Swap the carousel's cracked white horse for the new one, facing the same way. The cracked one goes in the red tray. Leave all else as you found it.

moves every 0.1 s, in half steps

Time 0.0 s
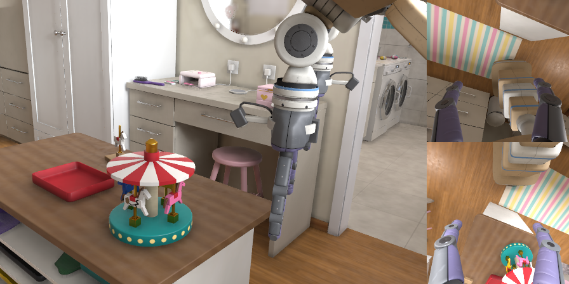C517 R559556461500600500470500404126t500426646i500574647e602474494 L530561379500600500530500596126t500575646i500426647e545477328

R501498497 L501498497
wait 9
R503492497 L503494497
R503482497e490502507 L503484497e494496501
R502470499e483498512 L502470499e492486501
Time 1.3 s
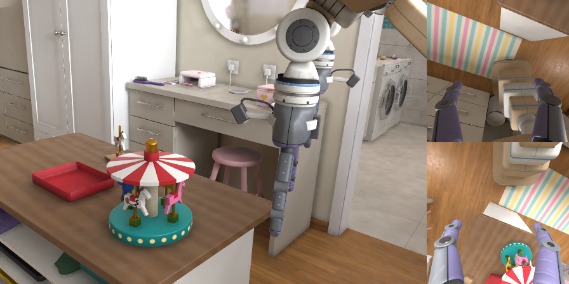C517 R559554461500600500470500404126t500426646i500574647e601474495 L531559379500600500530500596126t500575646i500426647e545477327

R502460499e484488509 L502460499e493476503
R503450497e488480503 L501450497e496470502
R503446497e491474499 L501446497e498466501
R501452497e493472499 L503454497e499466503
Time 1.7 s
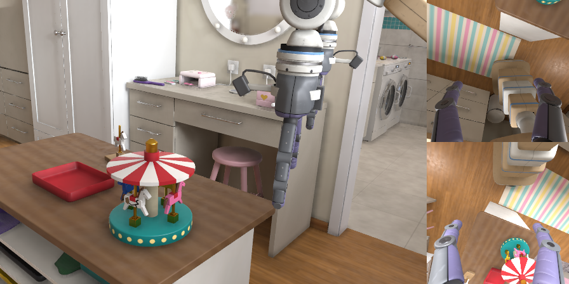C517 R560544461500600500470500405126t500426646i500574647e599470496 L531548379500600500530500596126t500575646i500426647e544470327

R501456497e495468498 L502456499e497466503
R501458497e497464497 L501460497e497468503
R501458497e498462496 L501458497e497468503
R503458497e498460496 L503458497e497468503
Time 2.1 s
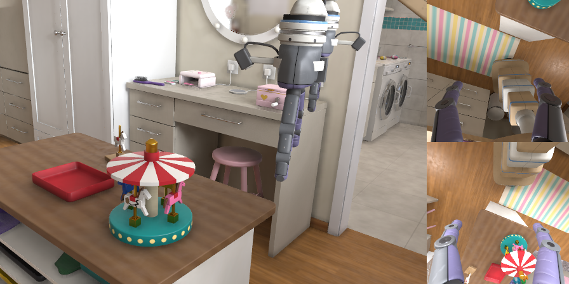C517 R559535461500600500470500405126t500426646i500574647e599462496 L531539380500600500530500596126t500575646i500426647e544463328

R503456497e498458496 L503456497e499466503
R501456497e498458496 L501456497e497466503
R501456497e498460496 L501458497e497466503
R501458497e498462496 L501460497e497468503
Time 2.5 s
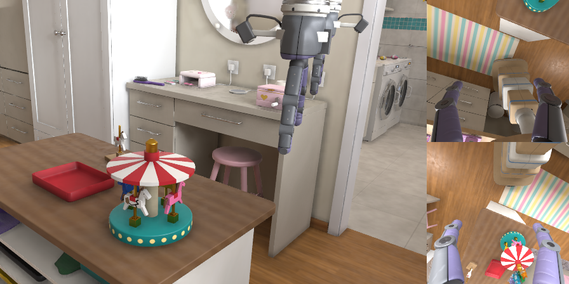C517 R559526461500600500470500404126t500426646i500574647e599453496 L530530379500600500530500596126t500575646i500426647e543455328

R503456497e498460496 L501458497e497468503
R503462497e497464499 L503462497e495470504
R501470497e496468500 L503470497e494472502
R501484497e496482500 L502484499e496484502
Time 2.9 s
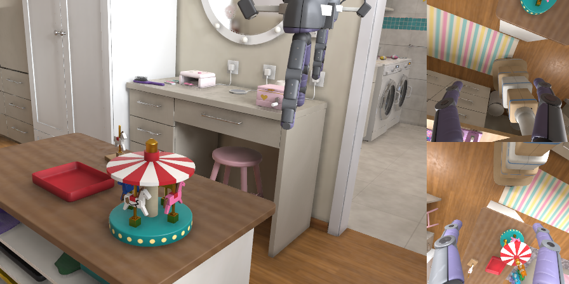C517 R559519461500600500470500404126t500426646i500574647e599445496 L531523379500600500530500596126t500575646i500426647e543448328

hold
hold
hold
L503496497
hold
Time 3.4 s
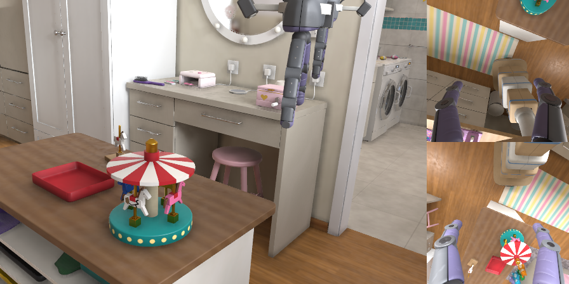C517 R559519461500600500470500404126t500426646i500574647e599444496 L530523380500600500530500596126t500575646i500426647e543448328

B501496501
B504486502
R503498501 B509472505
B513461507
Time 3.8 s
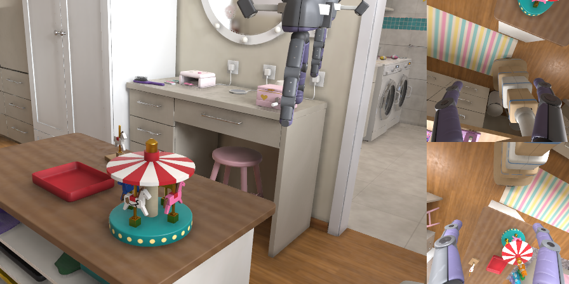C517 R559518465500600501471501404126t500426646i500574647e598444502 L531523384500600500529500596126t500575646i500426647e543448334

B516451509
B518444510
B518444510
B518444510
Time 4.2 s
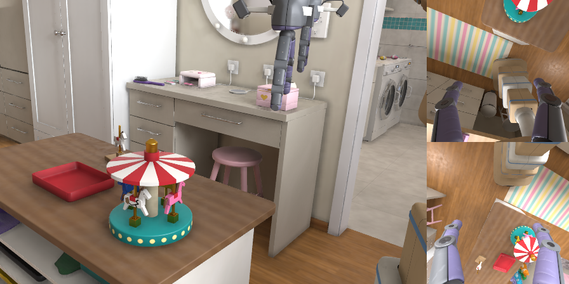C517 R556519489500600500474500403126t500426646i500574647e595444525 L530523406500600500526500597126t500575646i500426647e544448355

B515451509
B513460507
B509471505
B505485502
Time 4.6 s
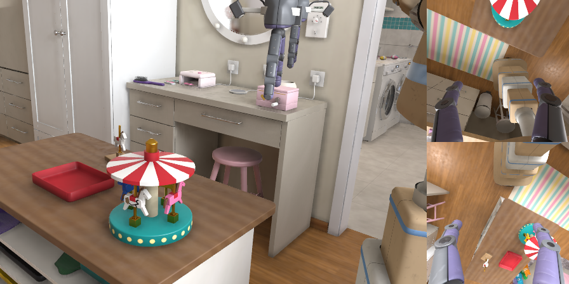C517 R554519506500600500476500403126t500426646i500574647e591444542 L530523423500600500524500597126t500575646i500426647e545448371

B502493501
B502490501
B503481501
B505471502
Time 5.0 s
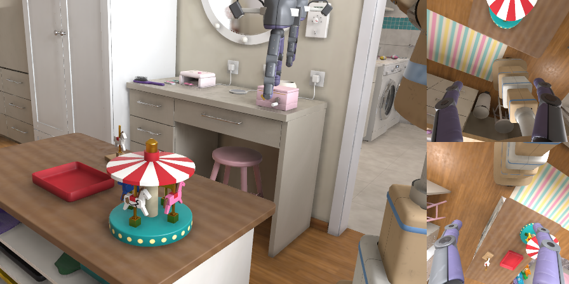C517 R554518509500600500476501403126t500426646i500574647e591444548 L530523426500600500524500597126t500575646i500426647e545448377

B508460503
B510452504
B511446505
B511441505
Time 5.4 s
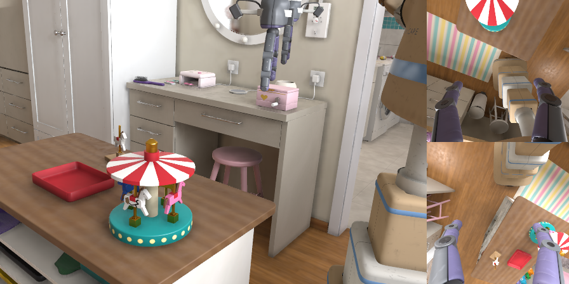C517 R554519530500600500477500403126t500426646i500574647e591444568 L531523447500600500523500597126t500575646i500426647e547448396

B512437505
B513432505
B514432505
B513434505
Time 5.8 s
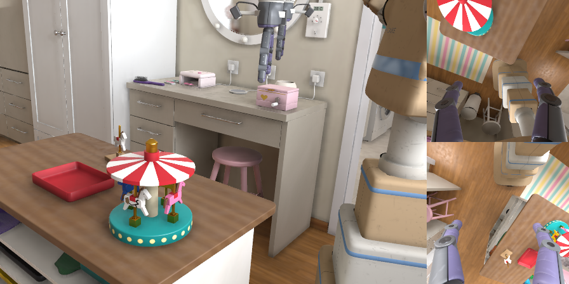C517 R554519558500600500479500402126t500426646i500574647e590444596 L532523474500600500521500598126t500575646i500426647e549448424

B512437505
B512441505
B511445504
B509454503
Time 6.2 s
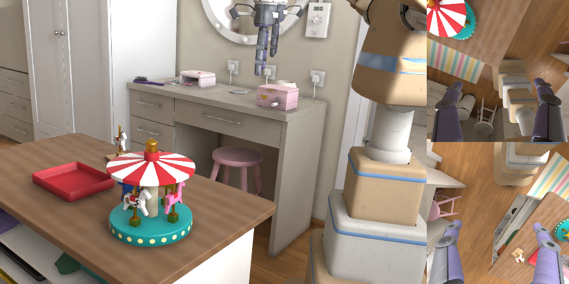C517 R553519583500600500480500402126t500426646i500574647e589444621 L533523499500600500520500598126t500575646i500426647e550447448

B508459503
B506470503
B504479502
B502489501
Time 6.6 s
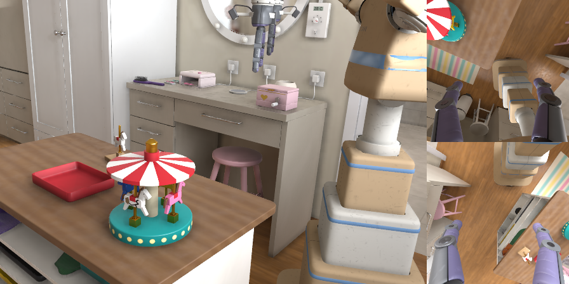C517 R553519597500600500481500402126t500426646i500574647e588444635 L533523512500600500519500598126t500575646i500426647e551448462

B502496500
B506498501
B511495502
B517492502
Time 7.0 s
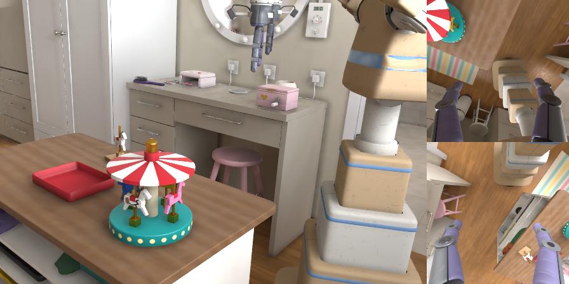C517 R551518598500600500481500402126t500426646i500574647e586444638 L531523513500600500519500598126t500575646i500426647e549448465

B523490502
B528488503
L502498499 B532486504
B536485504
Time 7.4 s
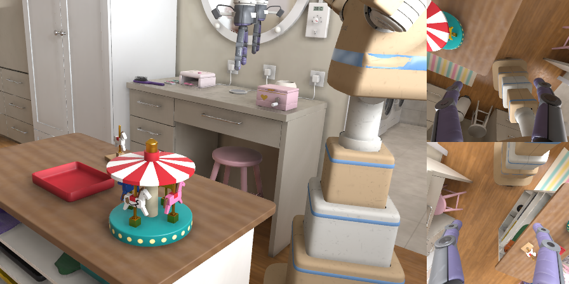C517 R539519605500600500482500402126t500426646i500574647e575444644 L520523520500600500518500598126t500575646i500426647e539448471

B539483505
B541481505
B543481505
B543481505
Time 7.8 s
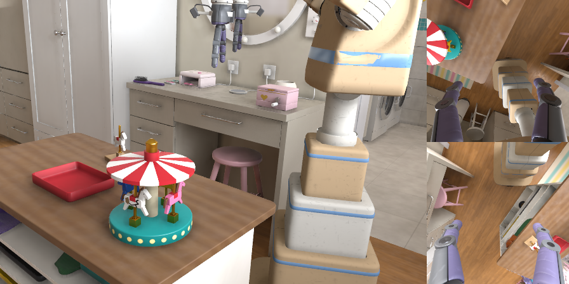C517 R523519615500600500484500401126t500426646i500574647e558444654 L505523530500600500516500599126t500575646i500426647e524448480

B543481505
B540482505
B539483505
B536484504
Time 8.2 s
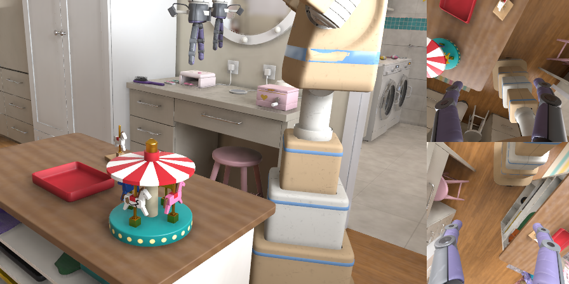C517 R506519624500600500485500401126t500426646i500574647e540444664 L489523539500600500515500599126t500575646i500426647e509448490

B533486503
B528488503
B523490503
B517492502
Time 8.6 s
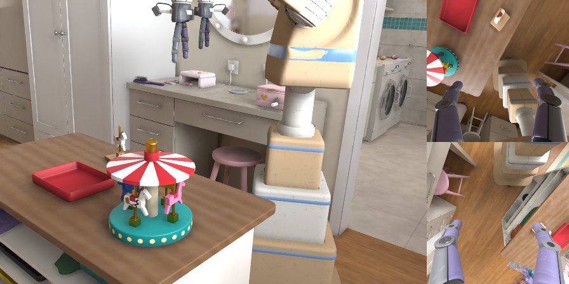C517 R493519630500600500486500401126t500426646i500574647e528444671 L478523545500600500514500599126t500575646i500426647e498447496

B512495501
B506497501
hold
hold
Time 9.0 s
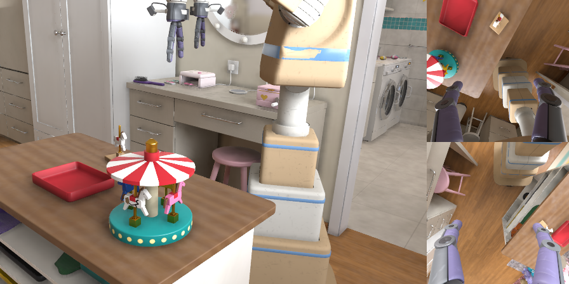C517 R490519632500600500486500401126t500426646i500574647e524444673 L475523547500600500514500599126t500575646i500426647e496447498

hold
hold
L498502479500484500500t500498500i500502500e504494485
L497506453500466500500t500488500i500512500e513486464
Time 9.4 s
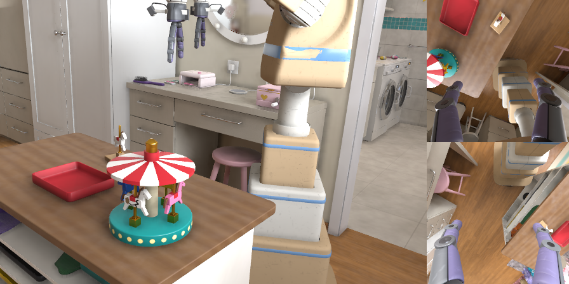C517 R490519632500600500486500401126t500426646i500574647e524444673 L475524545500600500509500600126t500574646i500426647e496447496

L498510429500450500500t500488500i500512500e520484446
L497514412500436500500t500489500i500511500e525486437
L495516402500428500500t500493500i500511500e532484432
L493518398500424500500t500494500i500511500e529498431
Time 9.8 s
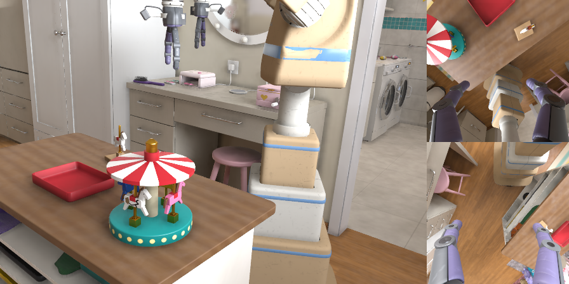C517 R491519632500600500486500401126t500426646i500574647e524444673 L474527527500600500465500594103t500560646i500441647e502443482

L493520397500422500500t500495500i500511500e523516427
L492522395498420501500t500494500i500511500
L494522394498420501500t500493500i500511496
L494522396498422501500t500492500i500511492
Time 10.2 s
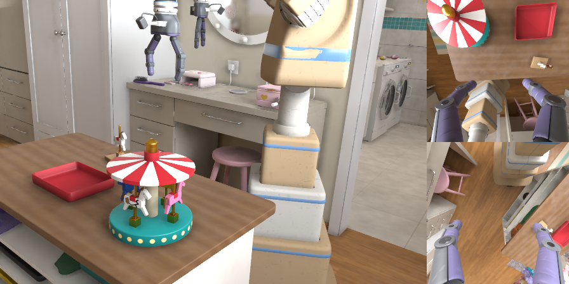C517 R490519632500600500486500401126t500426646i500574647e524444673 L472532507500600500423500564085t500554646i500452647e508449466

L493524398498424501500t500492500i500512486
L493526398498422501500t500492497i500511487
L492528401498424501500t500492494i500504493
L492532401498426501500t500492491i500503496e520530465
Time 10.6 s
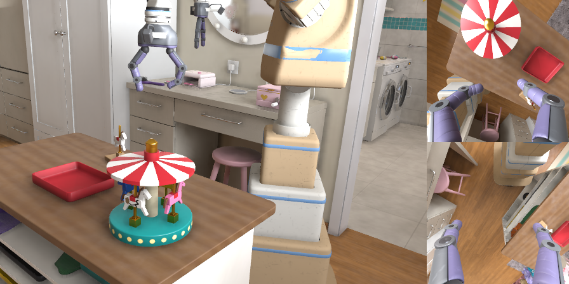C517 R491519632500600500486500401126t500426646i500574647e524444673 L470538485500600501401500511059t500544645i500468633e514457454

L495538407498430501500t500490488i500502498e517528473
L494542415498436501500t500489493i500504498e510534478
L497544438498452501500t500489499i500516494e502538484
L499544461498470501500t500503501i500501500
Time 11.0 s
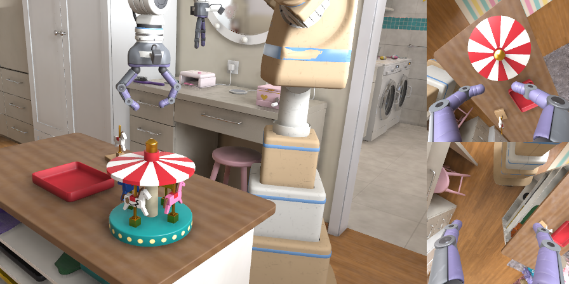C517 R491519631500600500486500401126t500426646i500574647e524444673 L468548464500600501409501459040t500530634i500473630e517464448

L499536483498486501500t500503496
L501526497t500502495
L503514503t500497495
Lt500496499i500507497
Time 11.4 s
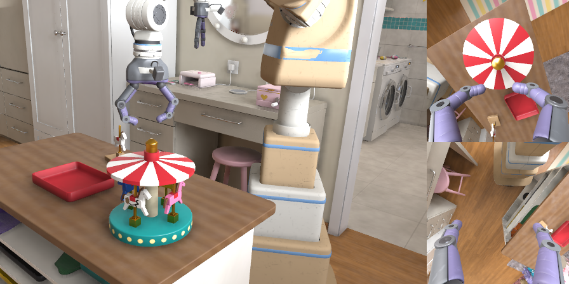C517 R490519632500600500486500401126t500426646i500574647e524444673 L468555462500600500412500453043t500531631i500472630e516468447

Lt500490498i500518492
Lt500499500i500498501
Lt500502500i500493503
hold
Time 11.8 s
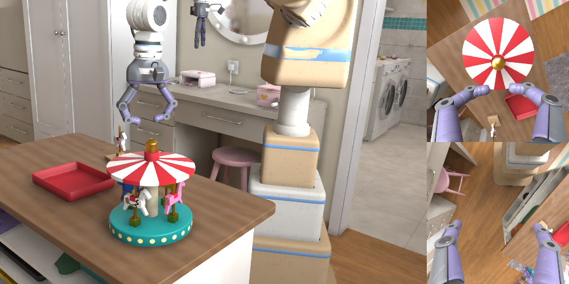C517 R491519631500600500486500401126t500426646i500574647e524444673 L468555462500600500411500453030t500526630i500480628e517468447

hold
hold
hold
hold
L504494505
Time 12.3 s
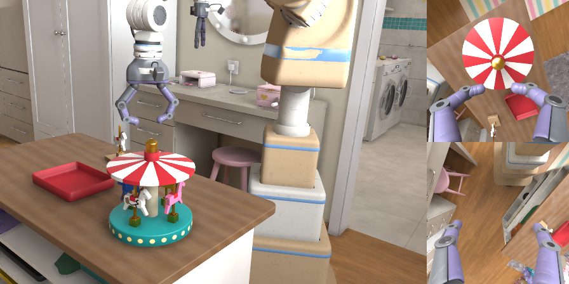C517 R490519631500600500486500401126t500426646i500574647e524444673 L468555462500600500411500454042t500530630i500471631e517468447

hold
L503494503
hold
hold
L505498496500516500500t500498500i500501500
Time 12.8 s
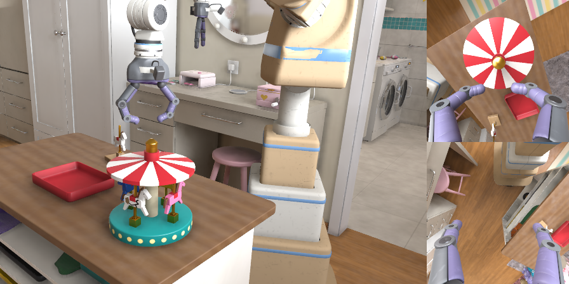C517 R491519631500600500486500401126t500426646i500574647e524444673 L468555462500600500411500454042t500530630i500471631e517467447

L508502488500534500500
L510504483500552500500
L511504480498564501500
L512506482498574501500
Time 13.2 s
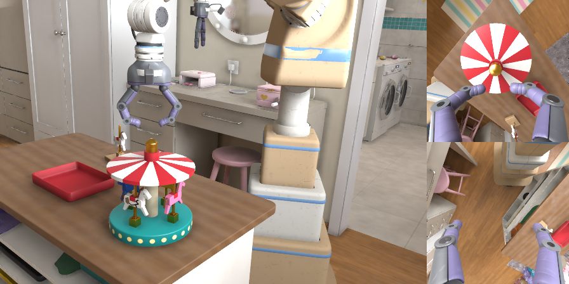C517 R491519631500600500486500401126t500426646i500574647e524444673 L469556459500600500401500487039t500528630i500472631e518468446

L511506484500578500500
L510506487500580500500e506512493
L507506491500580500500e502516495
L506506493500578500500e499510498
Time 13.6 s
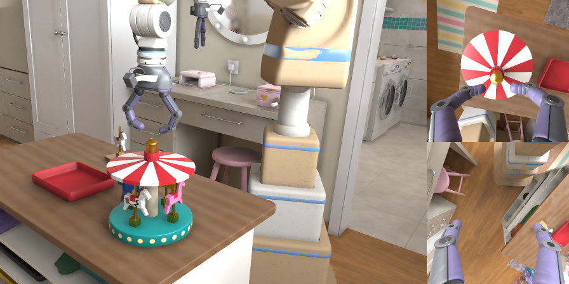C517 R491519631500600500486500401126t500426646i500574647e524444673 L471558455500600500411500545039t500528630i500472631e520470444

L505506496500576500500e498500501
L504510498500574500500
L503512501498572501500e493508503
L503516501501574502500e496516500
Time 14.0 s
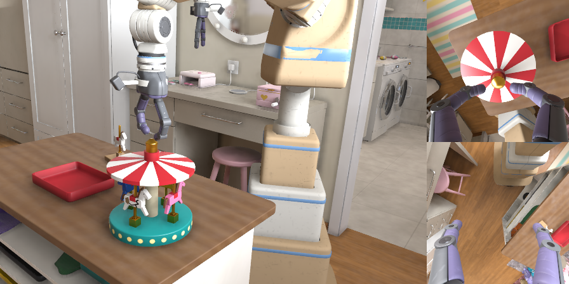C517 R491519632500600500486500401126t500426646i500574647e524444673 L471560455500600500442500582039t500528630i500472631e520471444

L503518501500578500500e496516500
L503516501500574500500
L503514503500566500500
L503510503500550500500
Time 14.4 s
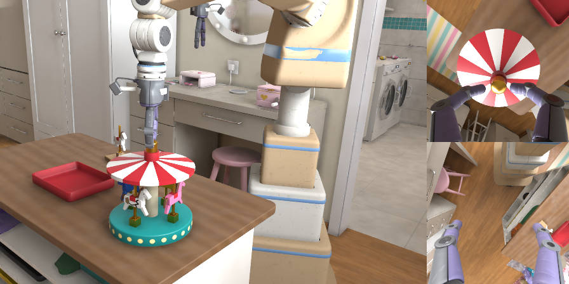C517 R490519631500600500486500401126t500426646i500574647e524444673 L471565455500600500499500600039t500528630i500472631e519474444

L503506501501536502500
L503502501501520502500
hold
hold
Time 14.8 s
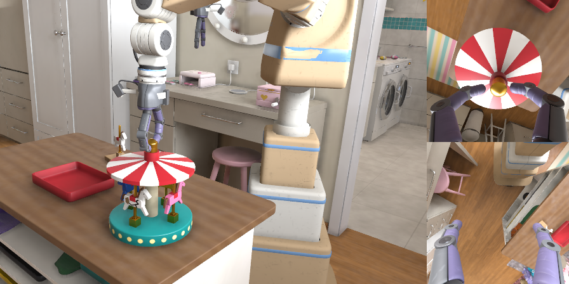C517 R490519632500600500486500401126t500426646i500574647e524444673 L471567455500600500516500599039t500528630i500472631e519474444

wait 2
Lt500489500i500512500
hold
Lt500490500i500512500
Lt500505500i500505500
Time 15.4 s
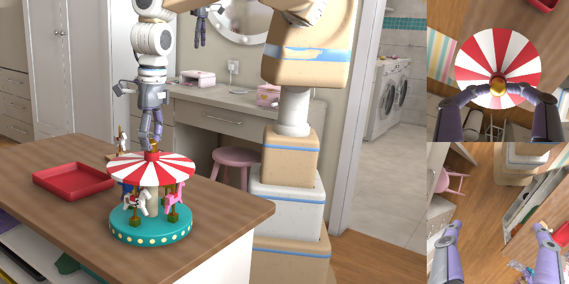C517 R491519632500600500486500401126t500426646i500574647e524444673 L471567455500600500516500599023t500520631i500481632e519474444

Lt500499497i500509495
Lt500492493i500517489
Lt500485491i500522484
Li500521486
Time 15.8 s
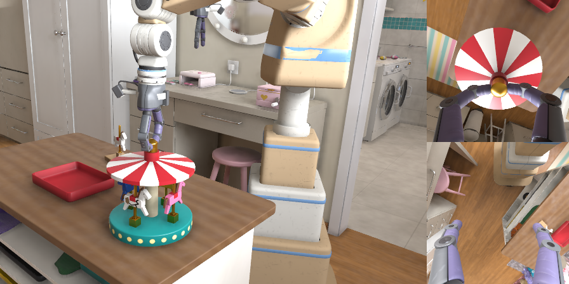C517 R490519631500600500486500401126t500426646i500574647e524444673 L471567454500600500516500599021t500521629i500483629e519474444

L502496506498496501500t500484493i500523487
L504500505500486500500t500485493
L504500505500470500500
L503500503500448500500i500524486
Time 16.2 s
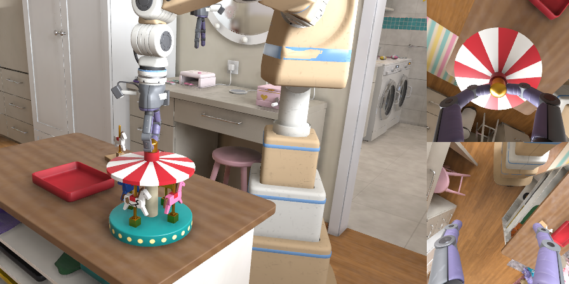C517 R491519632500600500486500401126t500426646i500574647e524444673 L471567455500600500500500600020t500519629i500483629e519475444

L503500503500440500500
L503500503500446500500
L503500503500460500500
L503500503500480500500
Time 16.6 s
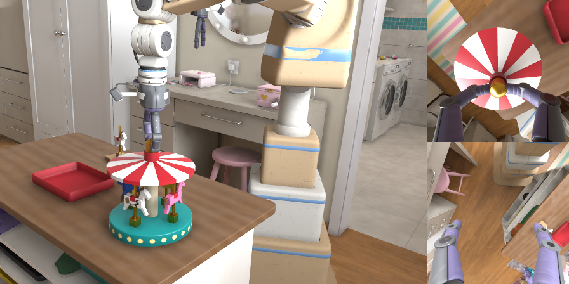C517 R491519631500600500486500401126t500426646i500574647e524444673 L471567455500600500468500595020t500519629i500483629e520476443

hold
L503500503500498500500
hold
hold
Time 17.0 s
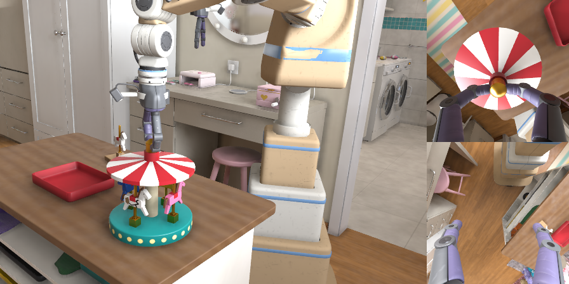C517 R491519631500600500486500401126t500426646i500574647e524444673 L471567455500600500465500594020t500519629i500483629e520476443

L503498503500454500500
L503498503500408500500
L502498504500392500500
L502498504500388500500e493500505
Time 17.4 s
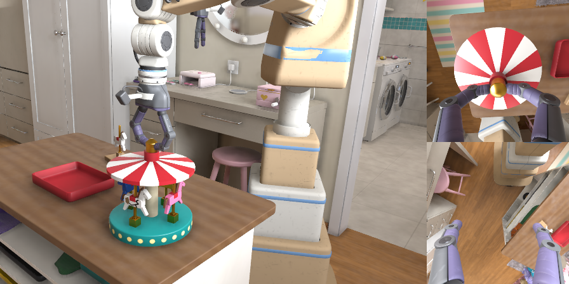C517 R491519631500600500486500401126t500426646i500574647e524444673 L471567455500600500417500555020t500519629i500483629e520477443

L502498504500388500500
L503498503500390500500
L503498501500388500500
L503498501500388500500
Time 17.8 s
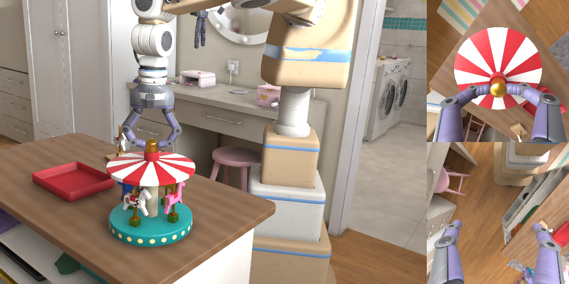C517 R490519632500600500486500401126t500426646i500574647e524444673 L471567455500600500403500477020t500520629i500483629e520478443

L503498501500390500500
L503498501500388500500
L503498501500388500500
L503498501500388500500e495498504
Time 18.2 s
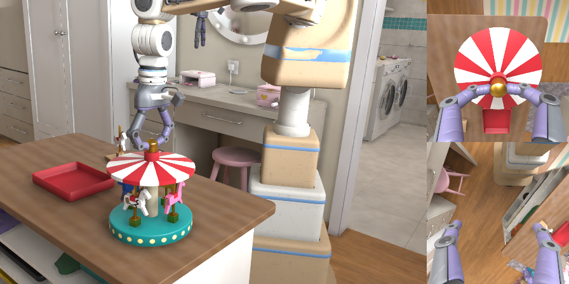C517 R491519632500600500486500401126t500426646i500574647e524444673 L471567455499600500451500413020t500520629i500483629e520480442

L503498501500392500500
L503498501500390500500
L504498500500390500500
L504498500500392500500e495496504
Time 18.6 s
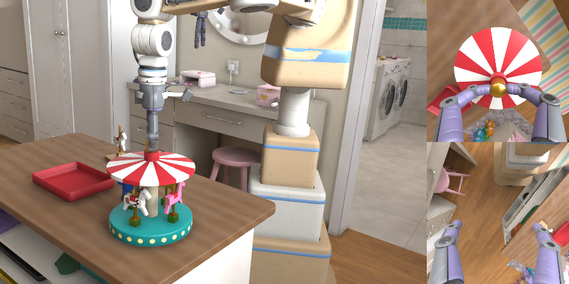C517 R490519632500600500486500401126t500426646i500574647e524444673 L471567455499600500529500404020t500519629i500483629e520480443

L504498500500392500500
L504498500500390500500
L505498502500388500500
L505498502500390500500e495496504
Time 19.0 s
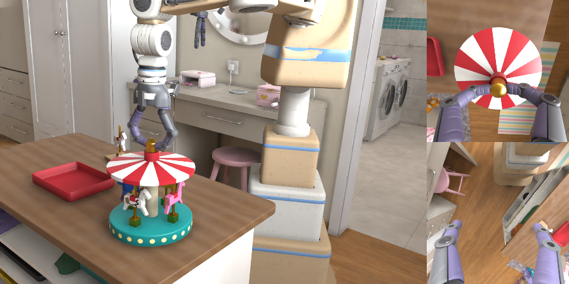C517 R490519631500600500486500401126t500426646i500574647e524444673 L471567455500600499590500456020t500519629i500483629e520480443

L505498502500390500500
L505498502500390500500
L505498502501392502500e500504500
L505498502501398502500
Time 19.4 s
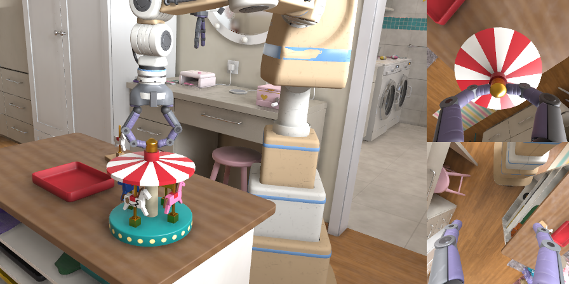C517 R490519631500600500486500401126t500426646i500574647e524444673 L471567455500600500594500534020t500519629i500483629e520480443

L505498502500434500500
hold
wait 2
Lt500490496i500519490
L504498505500504500500t500497499i500508498
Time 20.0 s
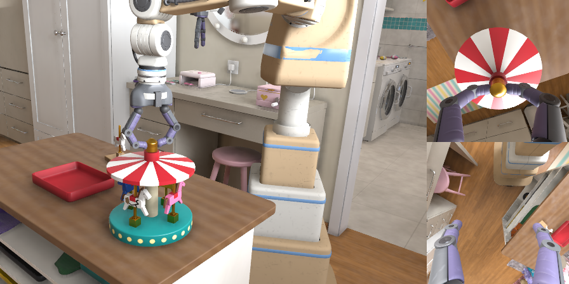C517 R490519632500600500486500401126t500426646i500574647e524444673 L471567455500600500585500552020t500519629i500483630e520481443

L504498505500506500500t500501500i500500501
L506498504500514500500t500503500i500498500
L506496504500552500500t500505500i500496500
L505494502500590500500t500508501i500493500
